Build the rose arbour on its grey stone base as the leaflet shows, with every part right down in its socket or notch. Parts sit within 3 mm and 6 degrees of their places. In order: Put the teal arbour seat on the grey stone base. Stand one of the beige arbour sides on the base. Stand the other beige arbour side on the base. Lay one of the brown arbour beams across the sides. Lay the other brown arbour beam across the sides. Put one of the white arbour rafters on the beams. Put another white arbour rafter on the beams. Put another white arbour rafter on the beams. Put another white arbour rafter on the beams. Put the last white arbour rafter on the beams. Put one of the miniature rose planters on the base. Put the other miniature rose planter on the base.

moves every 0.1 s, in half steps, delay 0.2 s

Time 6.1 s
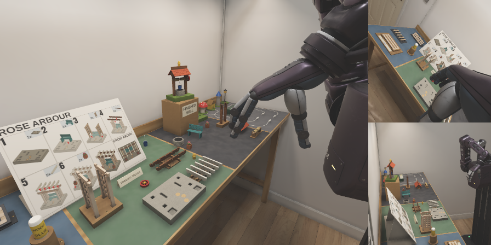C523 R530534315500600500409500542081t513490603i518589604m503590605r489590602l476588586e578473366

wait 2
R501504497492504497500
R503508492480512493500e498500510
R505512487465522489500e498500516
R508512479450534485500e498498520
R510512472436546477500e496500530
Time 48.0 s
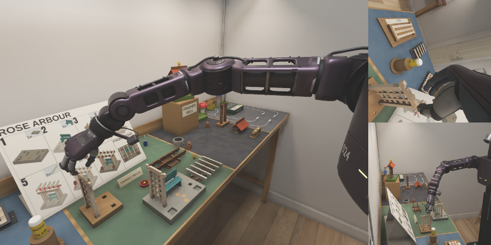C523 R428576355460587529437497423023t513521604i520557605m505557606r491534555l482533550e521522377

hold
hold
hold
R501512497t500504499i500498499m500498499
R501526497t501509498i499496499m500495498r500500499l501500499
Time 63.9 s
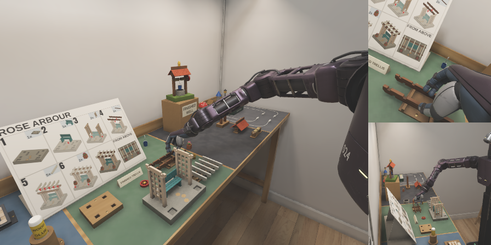C523 R484604421471594480426491567019t513523604i520555605m505555605r491534555l482533550e574535418

R501536497t501505499i500497499m500498499r500500499l500500499
R502534499t500496502i500501501m500502501r500500501l500500501
R502526499t500496501
hold
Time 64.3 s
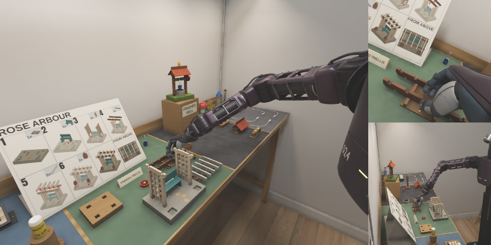C523 R484611421471594480427492567011t513529604i520552605m505552604r492534555l482533549e573539417

Ri500501500
R501500497
hold
hold
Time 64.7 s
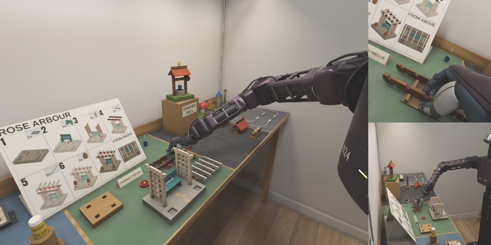C523 R484613421471594480427491567018t513524605i520554606m505554605r492534555l482533550e572540417

Rt500506500i500494500m500495500
hold
Ri500494500m500495500
Rt500505500i500494500m500494500
Rt500505500i500494500m500495500
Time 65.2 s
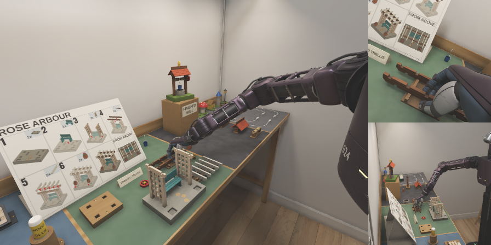C523 R484613421471594480427491567009t513529605i520550606m505550606r492534555l482533550e572540416

Rt500505500i500494500m500494500
Rt500504498i500497498m500498498
Rt501510496i499494497m500495497r500500499l500500498
Rt502517493i498492496m499493495r500500497
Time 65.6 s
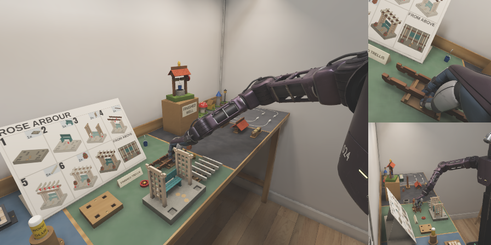C523 R484613422471594481427491567003t513531606i520546607m505547607r492534555l482533550e572540417

Rt502518493l501500498
R501492497i497491496m499492496l501501498
R501482497r500500498
R501472497r500500498l500500498
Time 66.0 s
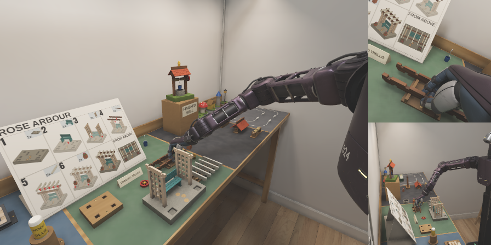C523 R484613421471594480427491567001t513532604i521546606m505546605r492534553l482533548e572540417

R501466497r500500498l500500498
R499468498
Rr500500498l500500498
hold
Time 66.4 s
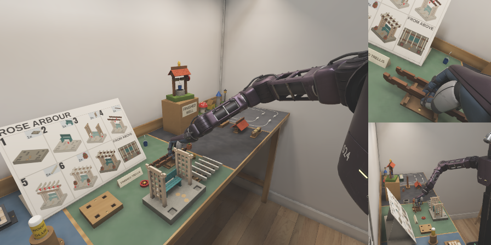C523 R484608421471594481427491567001t513532604i519546605m504546605r492534551l482533546e574537418

hold
Rr500501498l501499501
R501498497
hold
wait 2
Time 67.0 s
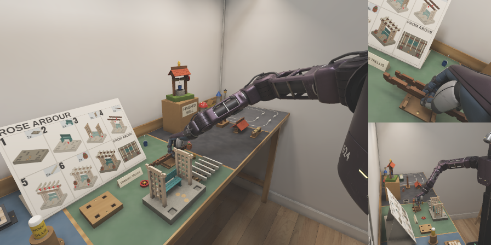C523 R484607421471594480427491567001t513532604i519546605m504546605r492534548l483533545e574537418

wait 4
R501482496
R500462489
R497438473e507466508
R497426455497500499500
R494420434497498497500
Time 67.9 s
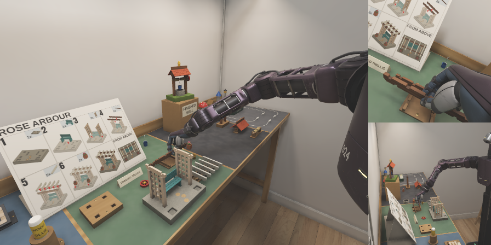C523 R484601420471594481427491567001t513532604i519546605m504546605r492534548l483533545e575534419

R494420422497498497500
R492422416497498497500
R492426412496498495500
R493432407494498494500e471470495
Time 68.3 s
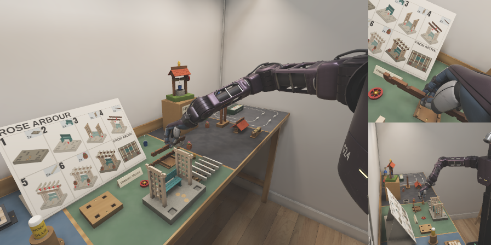C523 R483586407473594479426494567001t513532604i519546605m504546605r492534548l483533545e574528419

R493440403494496494500
R495452406
R495468415497498497500
R496494436
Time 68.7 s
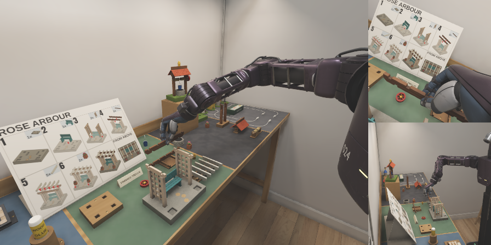C523 R481575389476594475425498566001t513532604i519546605m504546605r492534548l483533545e568523418

R498516458
R499530479499500498500
R501532491
R501522497
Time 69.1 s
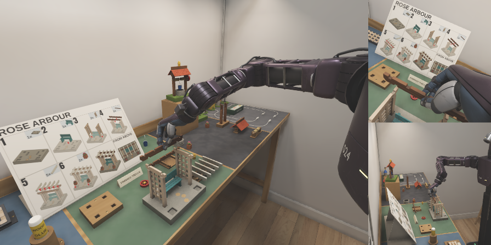C523 R481576380477594474425500566001t513532604i519546605m504546605r492534548l483532545e563525416

hold
hold
hold
R501498496500498500500
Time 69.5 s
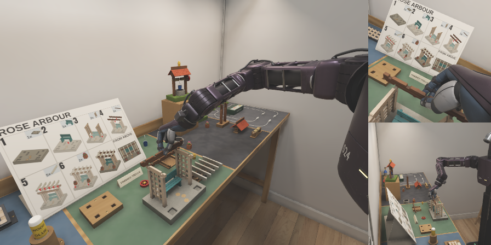C523 R481579380478594474425500566001t513532604i519546605m504546605r492534548l483533545e563526416

R501498496498498501500
R501502496
R501506497
R501510497
R501510497
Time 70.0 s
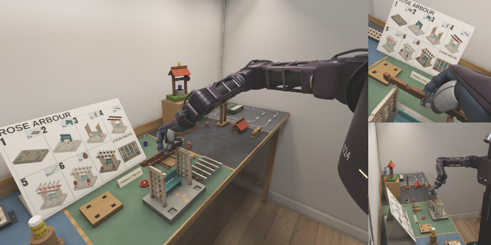C523 R481579380478594473424501565001t513532604i519546605m504546605r492534548l483533545e563527416

R501512496
R501512496
R501512497e500500500
R501510497
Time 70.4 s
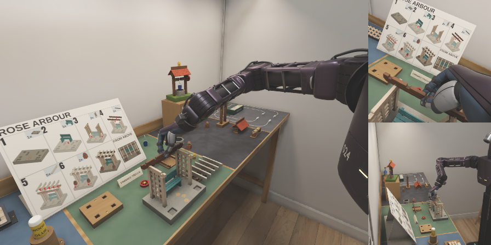C523 R481582379478594473424501565001t513532604i519546605m504546605r492534548l483533545e563528416

R499508498
hold
R501498497
hold
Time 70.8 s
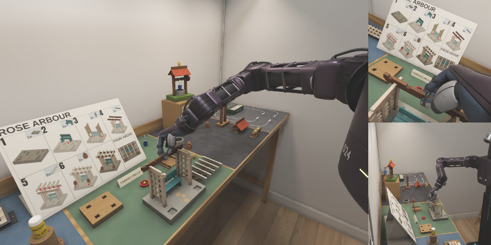C523 R481583379477593473424501565001t513532604i519546605m504546605r492534548l483533545e562528416

hold
hold
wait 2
Rt501512496i499494498m500495498
Rt500504499i500498499m500498499
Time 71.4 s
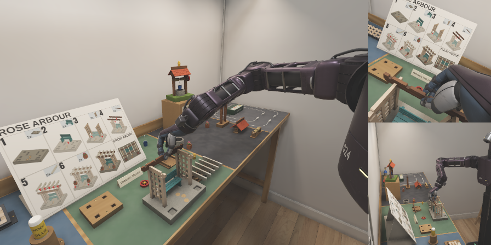C523 R481583379478594473424501565003t513531605i520547606m505547605r492534548l483532545e562528416

Rt500499500i500501500m500501500
Rt500497500i500503500m500503500
Rt500495500i500506500m500505500r500500501
Rt500493500i500508500m500508500r500500503l500500502
Rt500495500i500506500m500505500r500499503
Ri500503500r499501504l500500502
Rr500500504
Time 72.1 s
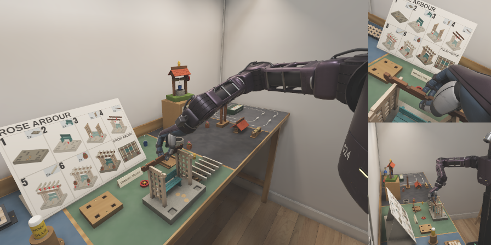C523 R481583379478594473424501565016t512525605i520554606m505554605r492534550l482532547e562528416

Rm501500500l500500501
Rr500499503l500500502
hold
hold
R501482497t500499500i500501500m500502500
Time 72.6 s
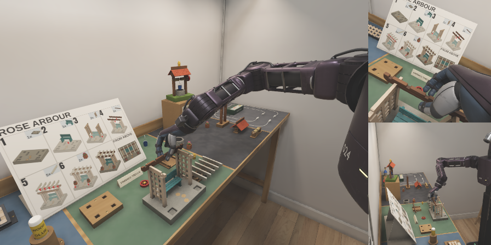C523 R481583379478594473424501565017t513524605i520554605m505554605r492534555l482532549e562528416

R500464500
R500450506501500502500
R498452518
R496468542503500501500
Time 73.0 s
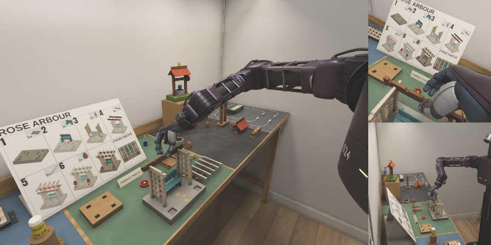C523 R481578380477593473424501565020t513523605i520555606m506556605r492534555l482532550e563525416

R493492564503500501500
R491516584503502503500
R491534596504502505500e533508510
R491546601506502504500e521512505
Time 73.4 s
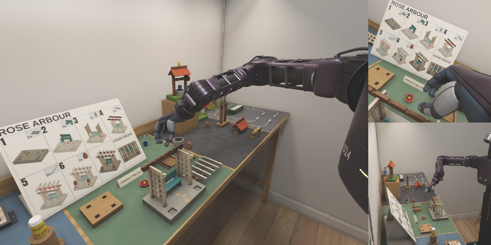C523 R480575391476594474424499565020t513523605i520555606m506556605r492534555l482532550e568524418

R491554596506502504500e516518503
R492560592506502504500e511524500
R493564589506502506500e499522498
R494568585e492528494
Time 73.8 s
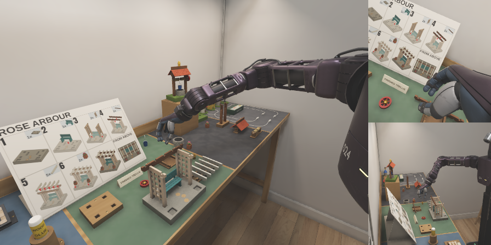C523 R478585410473594477425495566020t512523605i520555606m506556605r492534555l482532550e571527419

R495568576504502505500e487532492
R495566559e481532490
R497564539503502501500e481530488
R498550518e481526490
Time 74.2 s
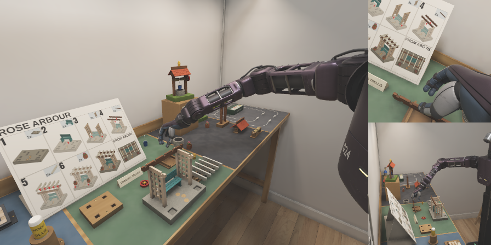C523 R477598425471593479426491566020t512523605i520555606m506556605r492534555l482532550e569532417

R499540504
R502520499
R501508497
hold
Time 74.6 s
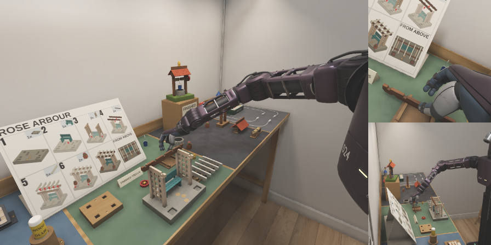C523 R476606428471594480426491567020t512523605i520555606m506556605r492534555l482532550e566536415

hold
R501512497t500502500i500499500
R501526497t500501500m500498500
R501534497
R501530497
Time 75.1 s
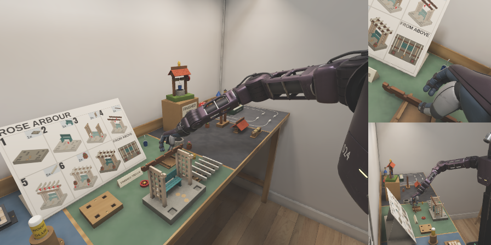C523 R476608428471594480426491567019t513524605i520555606m506556605r492534555l482532550e565538415

R502520495
hold
R501500497
hold
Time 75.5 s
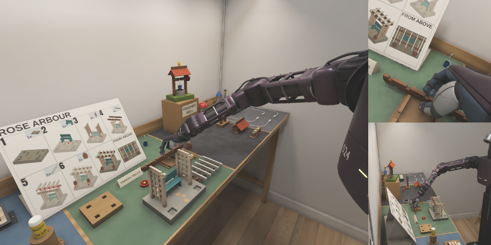C523 R476613428471594480426491567017t513524605i520554606m505554605r492534555l482532550e564541414

hold
Rt500505500i500494500m500495500
hold
Rt500505500i500494500m500495500
Rt500505500i500494500m500495500
